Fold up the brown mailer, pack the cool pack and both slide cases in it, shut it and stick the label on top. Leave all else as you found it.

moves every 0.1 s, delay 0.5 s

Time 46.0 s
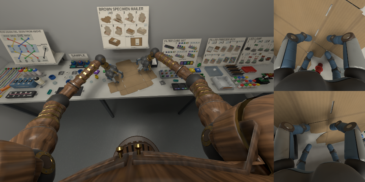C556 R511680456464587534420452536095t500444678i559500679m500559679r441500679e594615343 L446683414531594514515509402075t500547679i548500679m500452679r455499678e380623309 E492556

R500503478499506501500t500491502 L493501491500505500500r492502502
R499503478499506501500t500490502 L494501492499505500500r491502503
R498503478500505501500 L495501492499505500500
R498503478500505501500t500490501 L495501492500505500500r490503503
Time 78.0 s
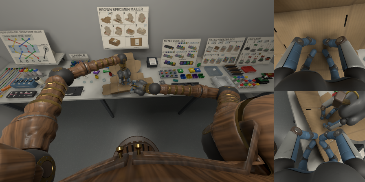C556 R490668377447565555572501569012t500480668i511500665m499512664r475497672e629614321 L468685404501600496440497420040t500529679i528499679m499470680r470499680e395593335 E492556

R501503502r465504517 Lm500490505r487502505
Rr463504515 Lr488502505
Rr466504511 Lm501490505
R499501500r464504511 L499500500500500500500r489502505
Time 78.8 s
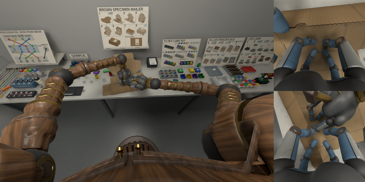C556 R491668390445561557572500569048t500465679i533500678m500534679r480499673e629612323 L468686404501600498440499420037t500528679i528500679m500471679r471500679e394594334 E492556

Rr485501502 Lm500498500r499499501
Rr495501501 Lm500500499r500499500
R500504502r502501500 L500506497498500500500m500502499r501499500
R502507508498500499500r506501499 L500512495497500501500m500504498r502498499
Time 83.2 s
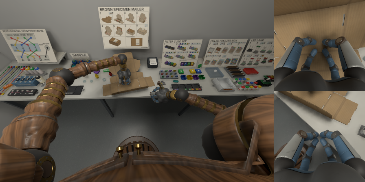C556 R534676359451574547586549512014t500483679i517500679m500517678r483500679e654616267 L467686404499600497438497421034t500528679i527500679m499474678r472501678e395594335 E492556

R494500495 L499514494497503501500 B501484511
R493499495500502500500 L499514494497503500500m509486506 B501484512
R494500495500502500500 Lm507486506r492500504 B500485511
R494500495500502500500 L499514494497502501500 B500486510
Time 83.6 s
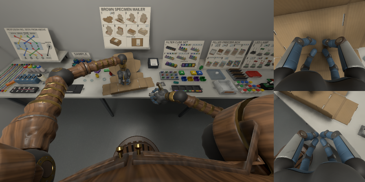C556 R532676357452574548586550510014t500483679i517500679m500517678r483500679e652620265 L467686404499600498436498423035t500527679i528500679m501473678r472500679e394594335 E492556

R495499495500502500500 L499514494497503501500m505486506 B500486510
R495499496500502500500 Lm504486506 B500487509
R495500497500502500500 L499514495497502500500m504486506 B500489508
R496500497 Lm503486506r493500503 B500491507
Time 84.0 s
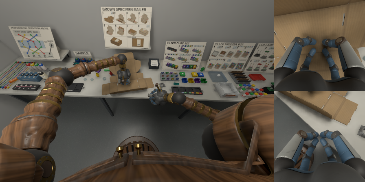C556 R530676355454574550586550506014t500483679i517500679m500517678r483500679e649625263 L466686404499600498433497426035t500527679i528500679m504473678r472501679e394594335 E492556

R496500497500501499500 L499514494497502501500m502486506 B500493506
R497500498 B500494504
Li505501502m501486506r493500503 B501496502
R499500499 Li505500502r494500503
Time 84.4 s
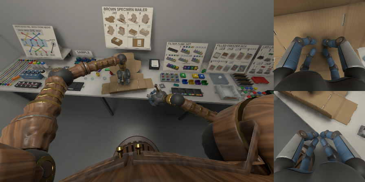C556 R528676353455573551586550504014t500483679i517500679m500517678r483500679e647628262 L465686404498600498431497427035t500528679i529501679m503472679r471501679e394593335 E492556

Lm501486506
Lm500486506r495499503
Li504500502
Lm499486506
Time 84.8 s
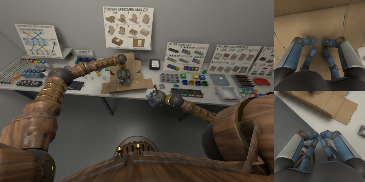C556 R527676352456574552587549503014t500483679i517500679m500517678r483500679e646631262 L465686404498600498430497429036t500528679i529501679m502472679r471500679e394593334 E492556

Li504499502
Lm498486506r496499502
Li504499502
Li503499502m497486506
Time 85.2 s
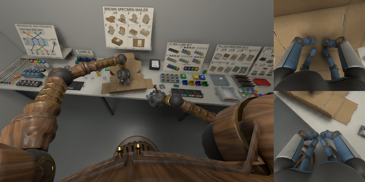C556 R527676352456574551587549503014t500483679i517500679m500517678r483500679e646631262 L465686404498600498430497429036t500528679i529501679m502472679r471500679e394593334 E492556

hold
L499500500500500500500m497486506r497499502
L499503500m497486506
L500509500i501500500m497488504r501500500
L500511497i498500498m497490503r503500498
Li497500498m497491504r504500498
Lm498491504r504500498
Lm499491504
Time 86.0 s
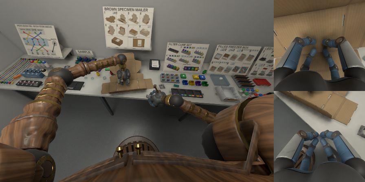C556 R527676352456574551587549503014t500483679i517500679m500517678r483500679e646631262 L465685404498600498429497429038t500528679i530500680m501470680r469500680e393593334 E492556

Lm499491504
R496505509501497500500 L497511497497500501500
R492511523501493499500 L497513498495500500500m500491504
R489512532501492499500e498493539 L497514498
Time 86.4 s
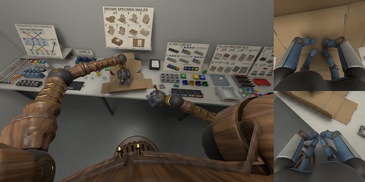C556 R527676352456574551587549503014t500483679i517500679m500517678r483500679e646631261 L466686404499600499429499429038t500528679i529500679m499470680r470500680e393594334 E492556

R488508534502493499500e494498535 L497514497497499500500m500492505r499500501
R489503534502494500500e487509525
R490499534501496500500e486510524
R495496534500493500500e497489534 Lt500501500
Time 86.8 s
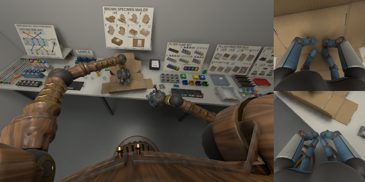C556 R526677354455574551587549505014t500483679i517500679m500517678r483500679e646631263 L466686405500600499429499429037t500528679i528500679m499471679r472500679e393594334 E492556

R499492534500487500500e508464545
R498491534501483500500e509453550 Lr497500502
R493493533501482501500e503453552 Lr497499502
R487495528500482501500
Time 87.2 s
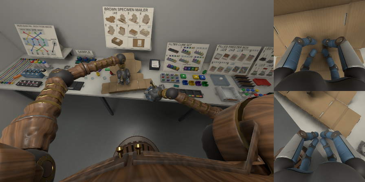C556 R522681368451573547586548515014t500483679i517500679m500517678r483500679e643631277 L466686405502600497430499429037t500527679i528500679m500471678r473500678e393595334 E492556

R483495523500482501500 L497514495497500501500
R480494517501482501500 Lr496498502
R478494511501482500500 Lm500492506
R475496504500483500500e478495529
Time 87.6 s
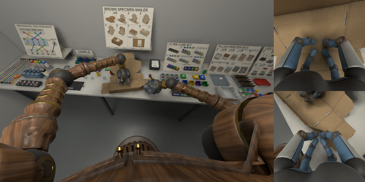C556 R520679383444574538583548530014t500483679i516500679m500517678r483500679e643619295 L466686405501600497430499429037t500528679i528500679m500472678r473501678e393595334 E492556

R473496501500483501500e477500526 Lt500500501r496498503
R474497497500483501500
R475498492500483500500 Lr496498503
R477500488500483500500 Lm501491505r495498502
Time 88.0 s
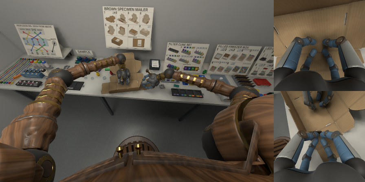C556 R513676392435573521571549551014t500483679i517500679m500517678r483500679e640604315 L466686405501600498429499429037t500528679i528500679m500472678r473501678e393595333 E492556

R479502485500484500500 Lt500500499
R492501494500494500500t500499501 Lm501491504
R510498509500507500500e507496496 Lr494497502
R527496521500509501500e512496491
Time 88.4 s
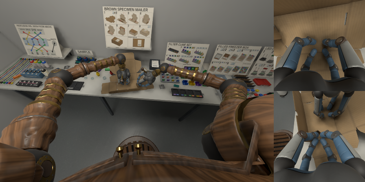C556 R502675393431572503555549568014t500483679i517500679m500517678r483500679e630604326 L466686405502600498429500429036t500528679i528500679m499472679r473501679e393595333 E492556

R537496529500503501500t500499500
R542499530500498502500
R544503528500497504500t500500499 Lr494498503
R540504531500497505500e495510500
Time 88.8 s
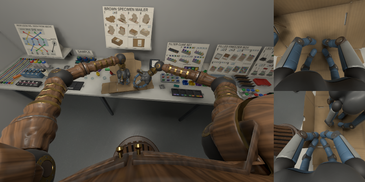C556 R495675388431572490541549577014t500483679i517500679m500517678r483500679e624606330 L466686405502600498429500429036t500528679i528500679m500472679r473501679e393595333 E492556

R533504538499497505500t500501500 L497514496r493498503
R525503543499498505500
R518505544500498504500
R510504538500503503500e473500521 Lm502491505
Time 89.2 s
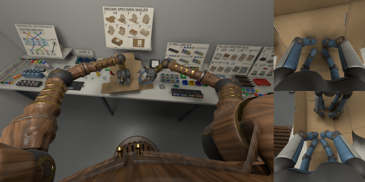C556 R510674399430571494544550574015t500482679i517500679m500517678r483500679e628606327 L466686405502600498430500429036t500528678i528500679m499472679r473500678e393595333 E492556

R501503528500510502500e488501508 Lr492497504
R497503520501516500500 Lr492497504
R496503515501518499500
R496502512500519499500 Lr491497504
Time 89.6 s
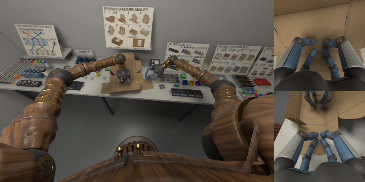C556 R525675415424564490536554576014t500483679i517500679m500517678r483500679e622610329 L466686405502600498430500429036t500528678i528500679m500472679r473500678e393595333 E492556

R495502510500520500500
R494503509501520500500e513501489
R494504510501519500500 Lr491497504
R490506510500516500500
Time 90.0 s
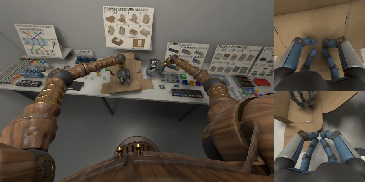C556 R528677429421561499543556571014t500483679i517500679m500517678r483500679e617612332 L466686404502600498430500429036t500528678i528500679m500472679r473500678e393595333 E492556

R483509510500513500500
R476508507 Lr490497505
R472505502501501499500
R478499491500496499500e492497509
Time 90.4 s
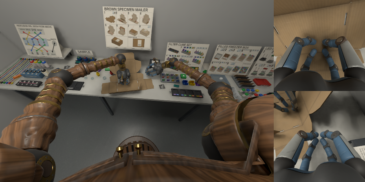C556 R526678435424562521561556556014t500483679i517500679m500517678r483500679e623613327 L466686405501600498430499429036t500528678i528500679m500472679r473500678e393595333 E492556

R491492479499492498500e504493501
R502485472499492497500e514487496 Lr488498505
R503481468499493496500e518481495 Lm501492505
R496481466498495495500e516475499
